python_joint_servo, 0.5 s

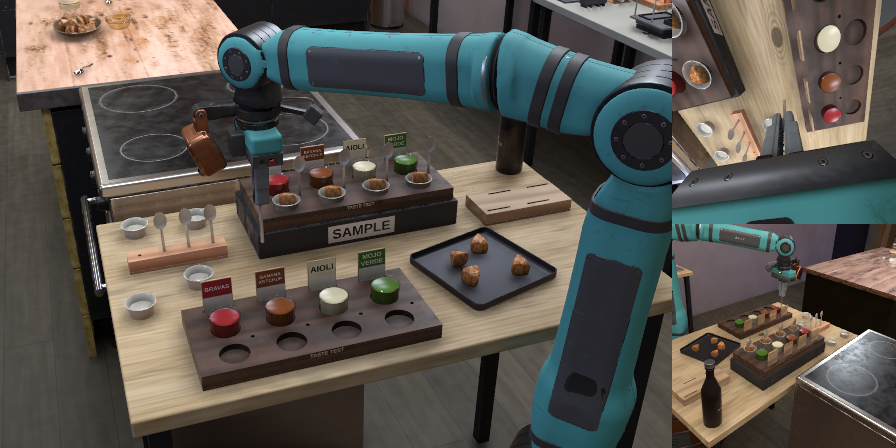R joints -35 -9 105 0 83 -49, 473 287 997, 0 1 -100, -99 11 0, 4. Camera -599 651 1587, 79 -36 -50, -42 -91 0
arm.servo_j([-0.606, -0.163, 1.838, 0.007, 1.456, -0.859])
arm.gripper.move(0.004)

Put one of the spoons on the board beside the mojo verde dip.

arm.servo_j([-0.504, -0.383, 2.010, 0.016, 1.502, -0.960])
arm.gripper.move(0.005)
